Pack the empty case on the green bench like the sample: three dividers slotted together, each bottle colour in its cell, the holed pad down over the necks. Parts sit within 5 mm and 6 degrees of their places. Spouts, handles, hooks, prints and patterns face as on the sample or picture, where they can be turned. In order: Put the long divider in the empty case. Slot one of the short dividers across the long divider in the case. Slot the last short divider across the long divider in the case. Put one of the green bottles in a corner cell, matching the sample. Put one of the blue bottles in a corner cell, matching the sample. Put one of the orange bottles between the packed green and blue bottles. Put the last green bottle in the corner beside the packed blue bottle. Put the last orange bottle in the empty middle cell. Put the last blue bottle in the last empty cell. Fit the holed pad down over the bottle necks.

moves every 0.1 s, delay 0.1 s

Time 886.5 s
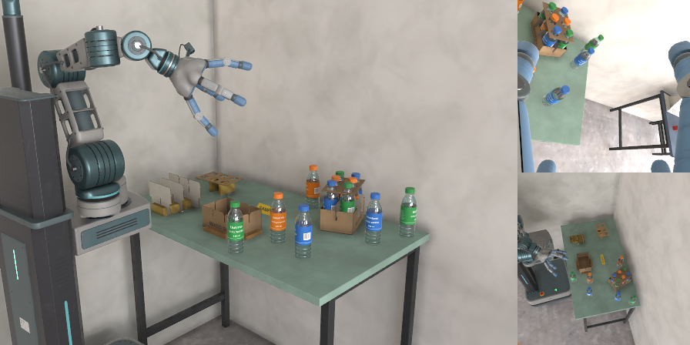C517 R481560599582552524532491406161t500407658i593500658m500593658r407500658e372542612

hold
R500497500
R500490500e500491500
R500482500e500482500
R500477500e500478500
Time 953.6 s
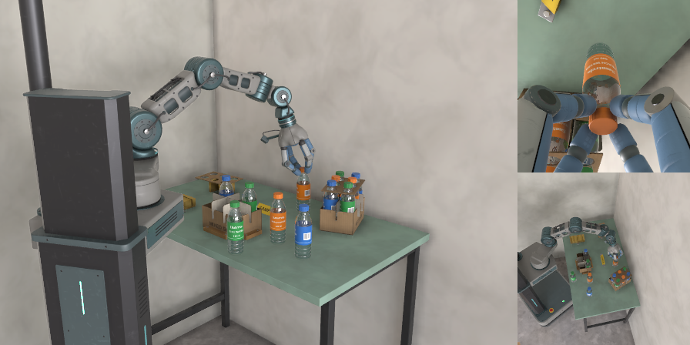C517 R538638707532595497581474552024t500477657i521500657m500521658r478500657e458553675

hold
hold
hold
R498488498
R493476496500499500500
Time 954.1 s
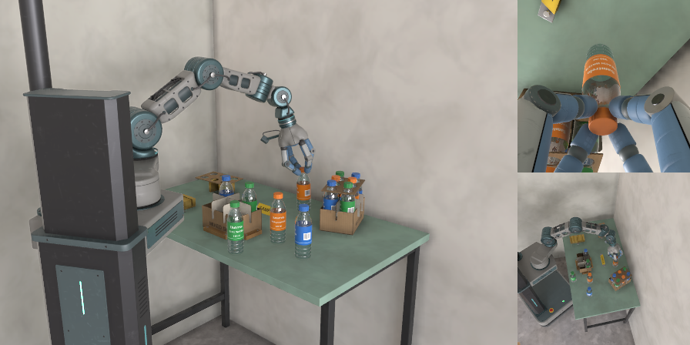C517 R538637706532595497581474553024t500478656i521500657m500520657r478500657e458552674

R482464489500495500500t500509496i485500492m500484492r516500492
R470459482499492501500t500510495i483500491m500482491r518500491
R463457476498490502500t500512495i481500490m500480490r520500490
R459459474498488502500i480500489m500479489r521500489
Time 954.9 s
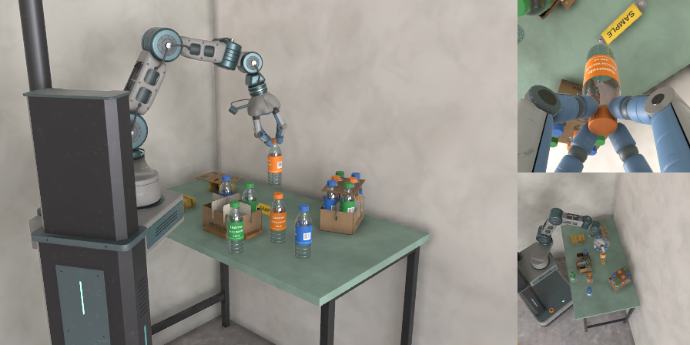C517 R507606688529596506558478579023t500478656i520500657m500520657r479500657e425528653

R455484470500470503500
R459492473500468502500
R463498477501468501500
R467502479502471501500
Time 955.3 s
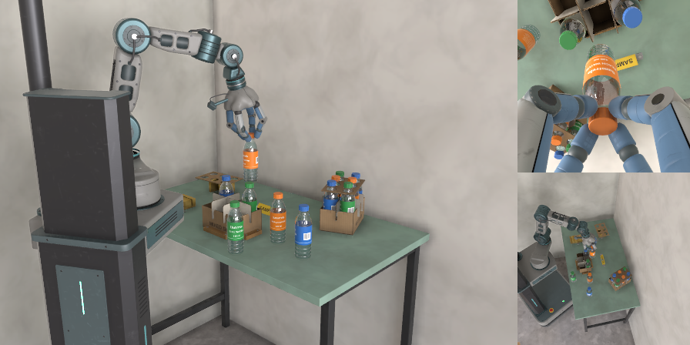C517 R489602677522596518517478596023t500478656i520500657m500520657r479500657e409523642

R476507485501479501500e486499489
R486510491501487501500
R494507496
hold
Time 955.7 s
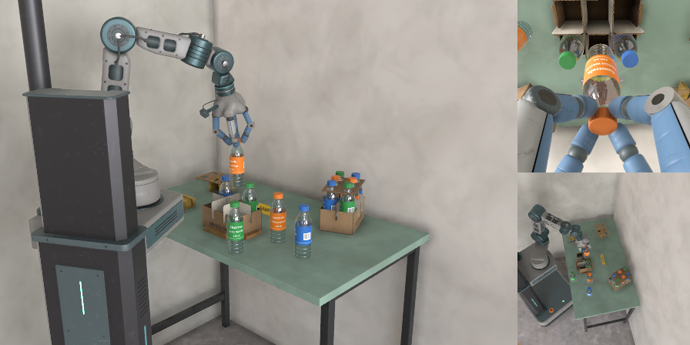C517 R482605673516596524496476597023t500478657i520500657m500520657r479500657e405523639

hold
hold
R501510499
R501520499
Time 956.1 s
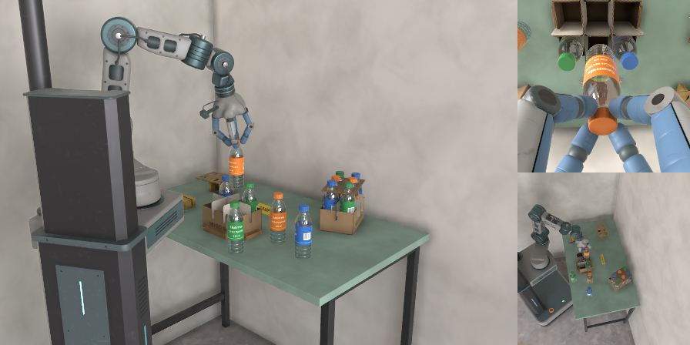C517 R482607673516596524497476597023t500478657i520500657m500520657r479500657e406523639

R500522500499500500500
R500519500
R499521500
R499526500500501500500
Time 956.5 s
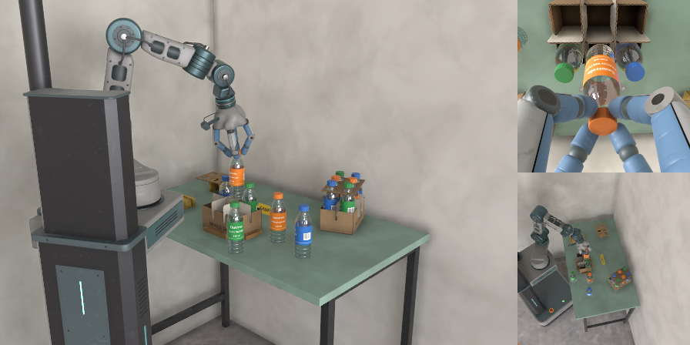C517 R482616673516596523497477597023t500478657i520500657m500520657r479500657e409524640

R500533500
R500536500500502500500
R500533499
R499527499
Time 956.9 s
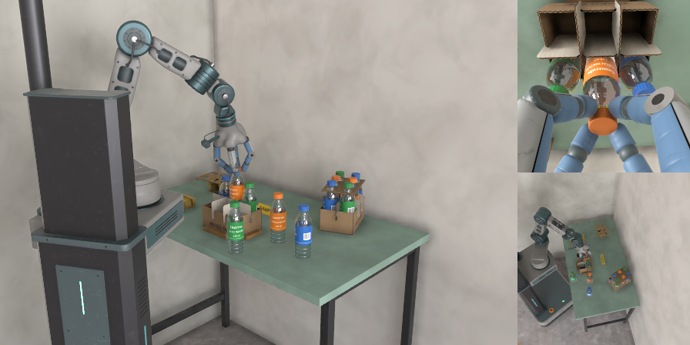C517 R482631673516596523499477597023t500478657i520500657m500520657r479500657e416526642

R499520499
R500514500
R500506500
hold
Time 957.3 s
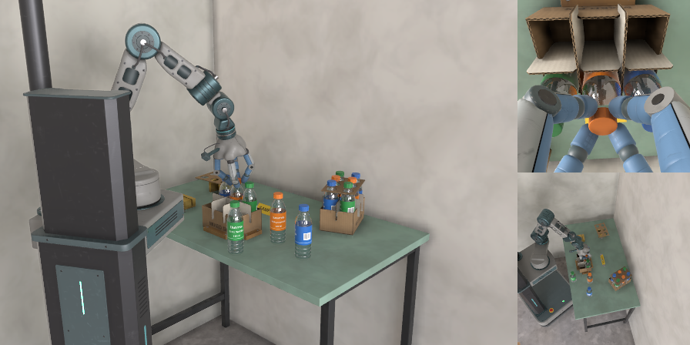C517 R482638673516596523499477597023t500478656i520500657m500520657r479500657e420527643

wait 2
Rt500509496i485499493m499484493r516499493
Rt500503499i495500498m500495498r505500498
R500499500t500499500i501500500m500501500r499500500
R500496500t500497500i503500500m500503500r497500500
R500487500t500497500r497500500
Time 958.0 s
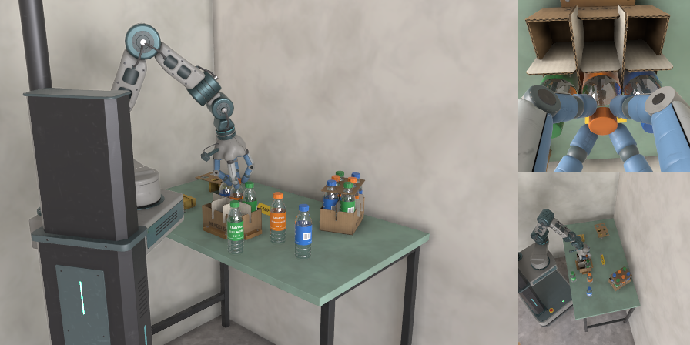C517 R482637673516596523499477597028t500476657i523500657m500522658r476500658e420527643

R501477497501501500500t500500499i499500499m500499499r501500499
R501475480502507502500t500495500i506500500m500508500r494500500
R502479460503513504500i507500500
R502486447504517505500t500495501r494500500
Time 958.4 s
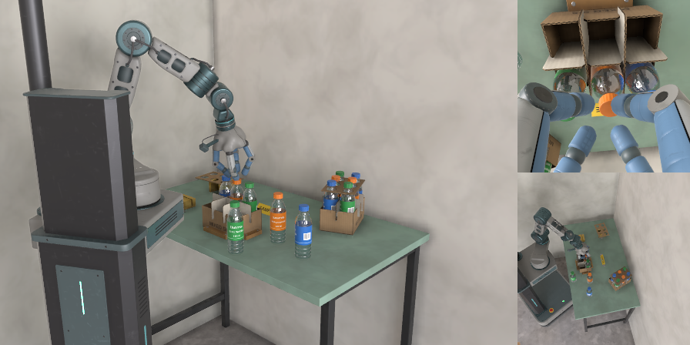C517 R482628664517596524509475596037t500472657i527500657m500528658r472500657e414524639

R501494441504520506500i504500500r497500500
R501499439504521507500e511496501
R502500440504520507500e520497504
R503502443504519507500e526499501
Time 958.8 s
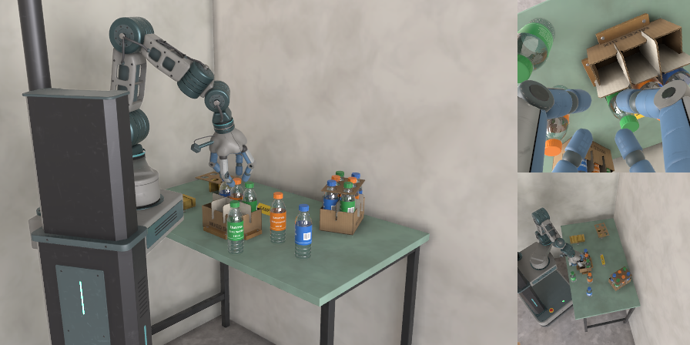C517 R482626639515596525539471587042t500470657i531500657m500531658r469500657e417523639

R501504448503517507500e529500496
R501507463502513505500e525500494
R501510479501507503500e518500493
R500508491500503501500
